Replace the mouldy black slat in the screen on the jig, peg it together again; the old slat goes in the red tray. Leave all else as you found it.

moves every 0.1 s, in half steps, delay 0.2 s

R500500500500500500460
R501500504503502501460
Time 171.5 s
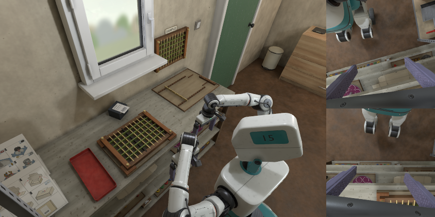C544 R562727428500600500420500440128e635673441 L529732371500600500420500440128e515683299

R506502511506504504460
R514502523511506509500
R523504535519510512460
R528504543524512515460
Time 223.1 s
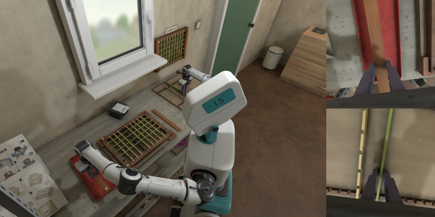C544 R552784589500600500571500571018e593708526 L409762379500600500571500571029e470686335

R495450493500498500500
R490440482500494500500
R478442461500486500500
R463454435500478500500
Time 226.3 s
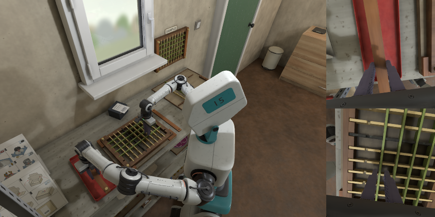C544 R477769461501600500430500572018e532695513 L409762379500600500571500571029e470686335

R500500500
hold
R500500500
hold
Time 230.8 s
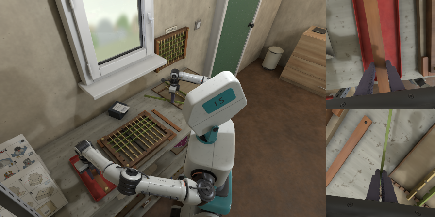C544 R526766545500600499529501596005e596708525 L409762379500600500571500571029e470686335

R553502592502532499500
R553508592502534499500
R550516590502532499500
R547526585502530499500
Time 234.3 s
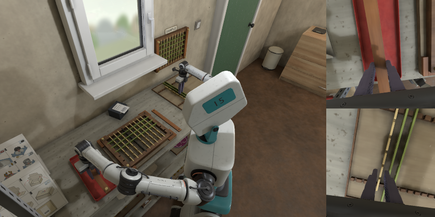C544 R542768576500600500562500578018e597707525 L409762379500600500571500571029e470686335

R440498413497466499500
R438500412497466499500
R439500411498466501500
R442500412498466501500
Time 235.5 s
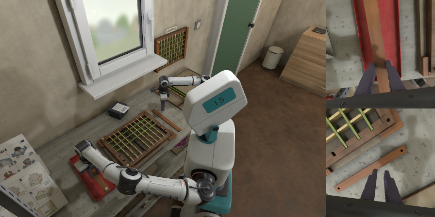C544 R504766520500600500492500600018e578705528 L409762379500600500571500571029e470686335

R440500413498468501500e425490490
R443500414498466501500e423490484
R441500415500466500500
R441500415500466500500
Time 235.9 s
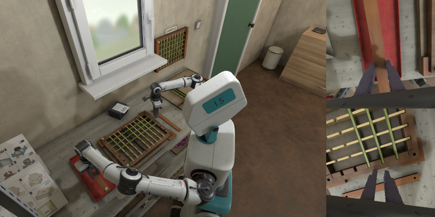C544 R491766501500600500467500594018e561703526 L409762379500600500571501571029e470686335

R441504415498466501500
R444508418499468503500
R450512428499474503500
R461514444500478500500
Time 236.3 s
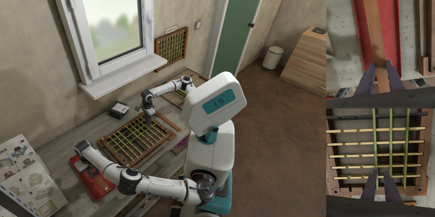C544 R478766482501600500443500582018e542701520 L409762379500600500571500571029e470687335

R475516464500486500500
R488516483499494503500
R496510495499498503500
hold
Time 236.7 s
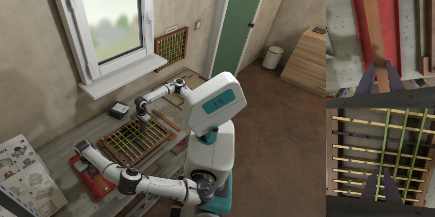C544 R469769469501600500430500572018e530702512 L409762379500600500571500571029e470687335

hold
R500508500
R500516500
R500526500
R500532500
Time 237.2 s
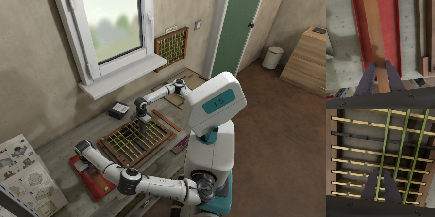C544 R469771468500600500429500571018e530703512 L409762379500600500571500571029e470687335

R501526502
R500516500
R500508500
Re500496500
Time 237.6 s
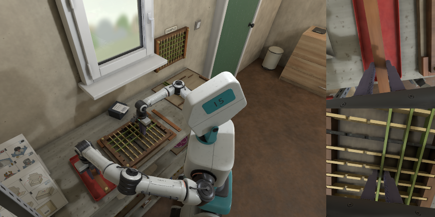C544 R469777468500600500429500571018e529706512 L409762379500600500571500571029e470687335

hold
R500498500500500500482
hold
R500500500
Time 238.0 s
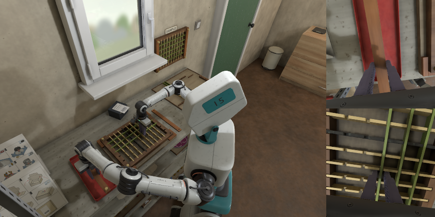C544 R469778468500600500430500571018e529705512 L409762379500600500571500571029e470686335

hold
hold
hold
hold
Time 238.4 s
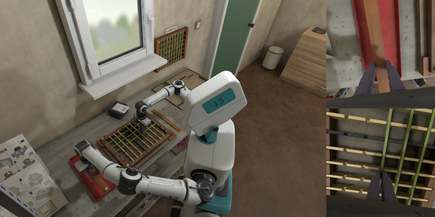C544 R469778468500600500429500571005e529705512 L409762379500600500571500571029e470686335

hold
R500492500
R500480500
R500466500
R503458503
R519456519500508500500
R537460538500518500500
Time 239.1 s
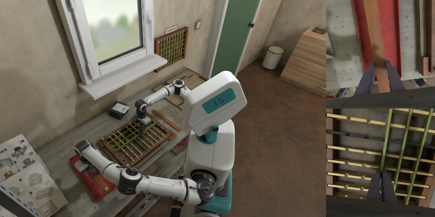C544 R469774468500600500429500571005e530704512 L409762379500600500571500571029e470686335

R556474557500528500500
R569492571499536498500
R574500578499538498500
R572500581499538498500
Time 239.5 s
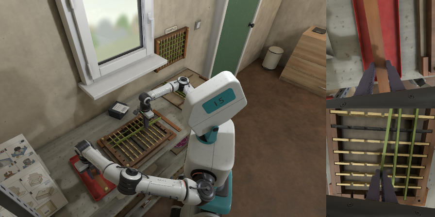C544 R476766476499600500439500579005e539701518 L409762379500600500571500571029e470686335

R569500582500538500500e598502525
R567500583502536499500
R565500583501536497500
R563500584499538498500
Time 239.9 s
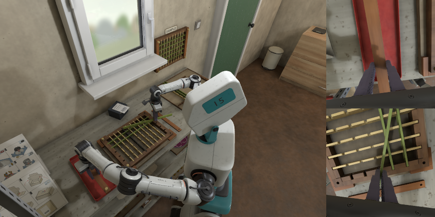C544 R492766494499600499465500594005e561702526 L409762379500600500571500571029e470686335

R562500587500538500500
R560500587502536499500
R558500588501536497500
R555500591499538498500
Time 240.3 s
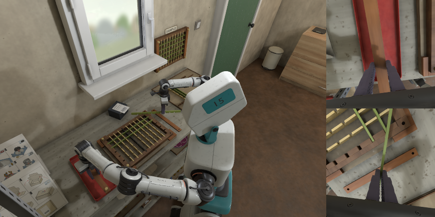C544 R505766511500600499490501599005e580705528 L409762379500600500571500571029e470686335

R553500592500538500500
R551500592502538499500
R549500593502538499500
R550502595502538499500
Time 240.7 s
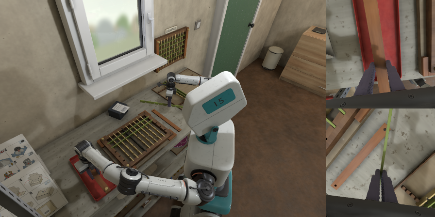C544 R519766533500600499522501598005e593707526 L409762379500600500571500571029e470686335

R546500596502536499500
R544500597502536499500
R542508596502536499500
R536520591502534499500
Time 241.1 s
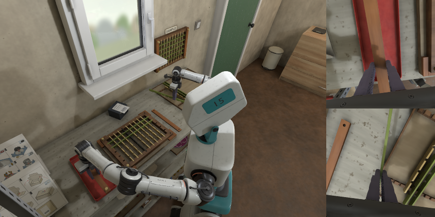C544 R528766552500600499546501589005e598708525 L409762379500600500571500571029e470686335

R525540565502524499500
R512556536504512501500
R503548516504506501500
R500530506
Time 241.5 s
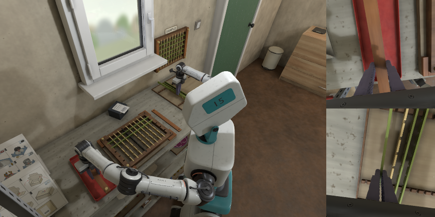C544 R537769572500600498568501573005e595707525 L409762379500600500571500571029e470686335

R498514501
R499504498
hold
R500500500
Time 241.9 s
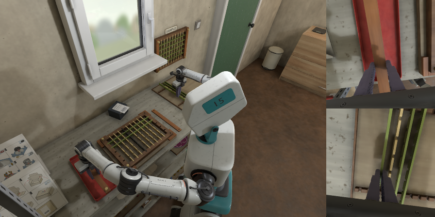C544 R538778575500600500571500570005e595708525 L409762379500600500571500571029e470686335

hold
hold
R498504501
R498508501
R500514500
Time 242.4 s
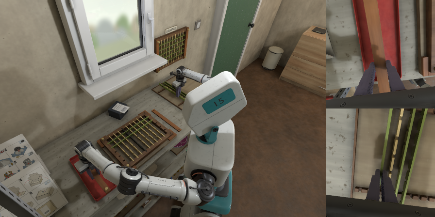C544 R538779575500600500571500571005e595708525 L409762379500600500571500571029e470686335

R502518499
R500518500
R500514500
R500508500
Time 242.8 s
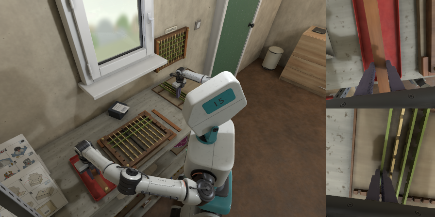C544 R538781575500600500571500571005e594708525 L409762379500600500571500571029e470686335

hold
hold
R500502500500498500513
hold
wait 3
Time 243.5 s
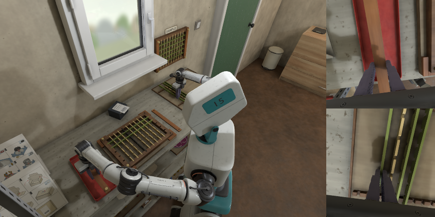C544 R538783575500600500570500571005e594708526 L409762379500600500571500571029e470686335

hold
R500496500
R500480500
R499458498
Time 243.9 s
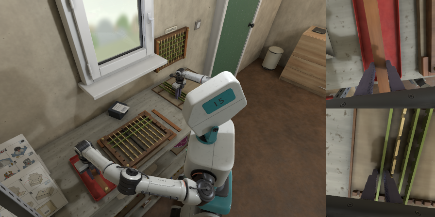C544 R538783575500600500570500571018e594708526 L409762379500600500571500571029e470686335

R497438492500498500500
R492428482500492500500
R475444453500482500500
R461466425500470500500
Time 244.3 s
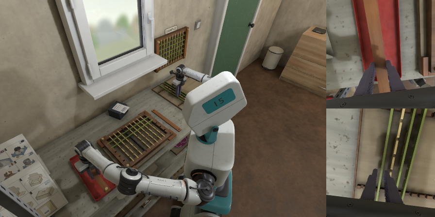C544 R538773574500600500569500572018e595707525 L409762379500600500571500571029e470686335

R452484411497464499500
R449496408497464499500
R447500408498464501500
R445500409498462501500
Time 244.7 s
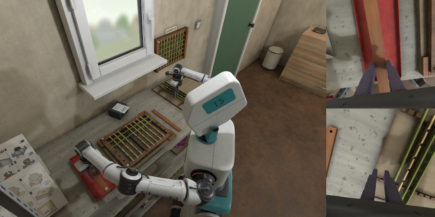C544 R529766557500600500551500586018e596707525 L409762379500600500571500571029e470686335

R443500410498462501500
R442502412500462500500
R441502415500462500500
R439500415497464499500
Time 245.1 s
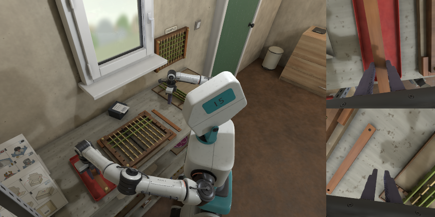C544 R518766540500600500528500596018e592707526 L409762379500600500571500571029e470686335

R438498418497464499500e434494506 Le500500500
R436500419498462501500e431490503
R432498420499462503500
R433500422500464500500
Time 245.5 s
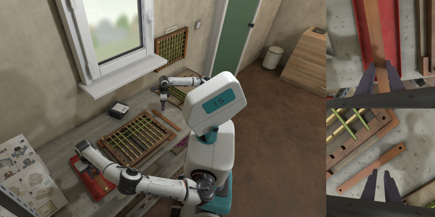C544 R503766519501600500495500600018e579707528 L409762379500600500571500571029e470686335

R430500425500464500500
R428500426498464501500
R428500426498462501500
R426500426501462502500
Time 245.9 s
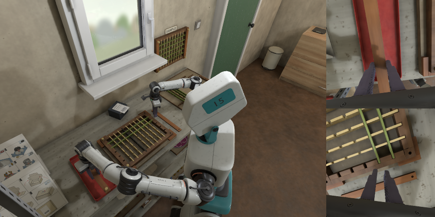C544 R488766501501600500467500594018e560706526 L409762379500600500571501571029e470686335

R423500429501464502500e413492462 Le500500500
R424502433499464503500
R434508443499468503500
R448516454500476500500
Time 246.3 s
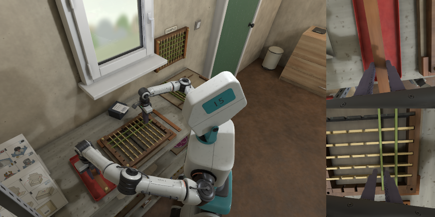C544 R471766485501600500442500581018e540705519 L409762379500600500571500571029e470686335

R467520473500486500500
R485520488501494502500
R497512497
R500504500
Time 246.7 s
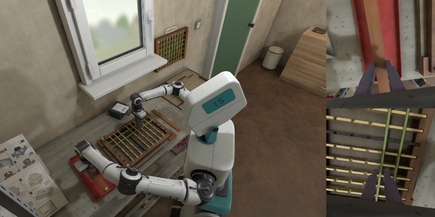C544 R461769476501600500430501571018e527706511 L409762379500600500571500571029e470686335

hold
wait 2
R500500500
R500504500
R500512500
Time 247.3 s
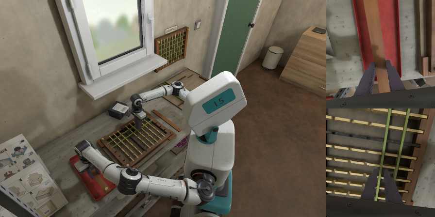C544 R461771476500600500429500571018e527707511 L409762379500600500571500571029e470686335

R500522500
R500530500
R500530500
R500522500
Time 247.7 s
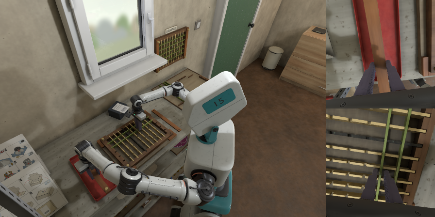C544 R461774476500600500430500571018e527708511 L409762379500600500571500571029e470686335

R500512500
hold
hold
R500500500500500500482
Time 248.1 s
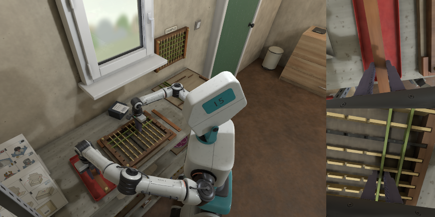C544 R461778476500600500430500571018e527710511 L409762379500600500571500571029e470686335

hold
hold
hold
hold
hold
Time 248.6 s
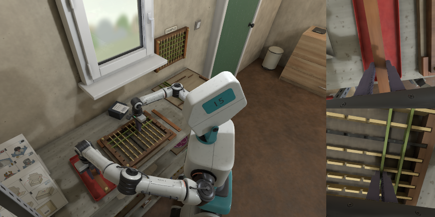C544 R461778476500600500430500571005e527710511 L409762379500600500571500571029e470686335

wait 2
R502490499
R502480499
R500468500
R503458503
R522454514500508500500
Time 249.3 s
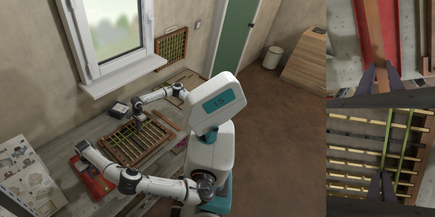C544 R461776476500600500429500571005e528709511 L409762379500600500571500571029e470686335

R545460527498518501500
R571476541497528499500
R585492551499536498500
R589500554499538498500
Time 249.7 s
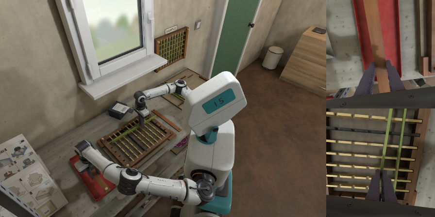C544 R468766480499600500437500577005e532706515 L409762379500600500571500571029e470686335

R585500557499538498500
R581500563499538498500
R578500566501536497500
R574500567501536497500
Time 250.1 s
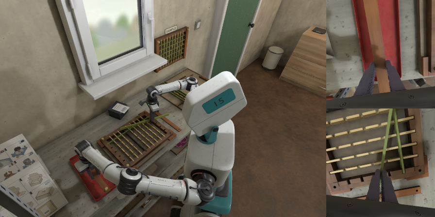C544 R487766493499600500462500592005e553706524 L409762379500600500571500571029e470686335

R570500569500538500500
R567502572500538500500
R564502575499538498500
R559500579499538498500
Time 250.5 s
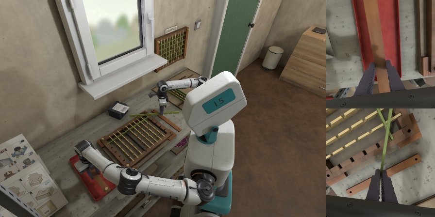C544 R501766506500600500486500599005e573707528 L409762379500600500571500571029e470686335

R556500582502536499500
R553500585502536499500
R549500587502538499500
R543500589500538500500
